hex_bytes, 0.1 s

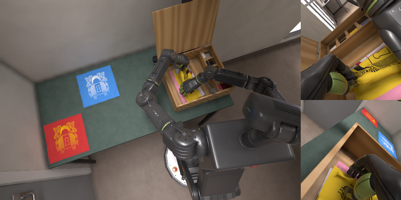R 207 1154 438, -1 100 2, -93 0 -36, 30, tips 15 25 124, 22 70 126, 4 70 126, -13 70 122, -28 71 110. L 172 1117 598, -1 100 -1, -95 -1 -32, 0, tips 16 -39 125, 22 -50 126, 6 -48 126, -12 -47 122, -28 -49 110. Base. Camera 1194, -3 95 32, 100 3 0

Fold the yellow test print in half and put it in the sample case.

7FF800812800800800AFD800800800800800800800800800800800800800800800800800800800800800FFF800800800800800800800800800800800800800800800800800800
